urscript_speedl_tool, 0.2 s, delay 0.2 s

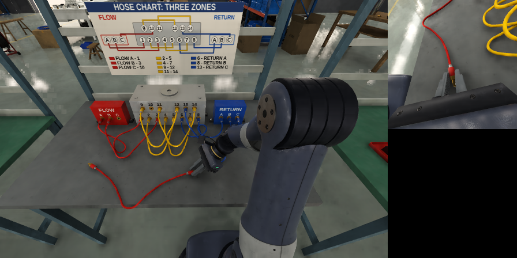R 1 566 343, -66 73 -19, -27 0 96, 15. Base. Head 0 44. Camera 585, 0 69 72, 100 0 0

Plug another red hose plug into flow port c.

speedl(in_tool([0.000, -0.001, 0.004, 0.00, 0.00, 0.00]), a=5)
rq_move(197)
set_base([0.000, 0.000, 0.00])
set_head([0.00, 0.00])
